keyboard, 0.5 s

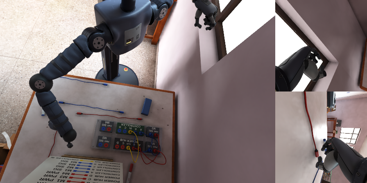R -357 1022 176, -8 69 72, -99 0 -11, 12, tips 18 28 107, 18 66 108, 7 44 74, -10 40 66, -22 39 60. L 412 507 545, 31 87 -39, -54 50 67, 12, tips 17 -28 106, 17 -66 108, 6 -43 74, -10 -40 66, -21 -39 60. Base. Camera 1044, 15 92 36, 99 -16 0

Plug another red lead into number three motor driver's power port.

R> f18 s1 q1 x1
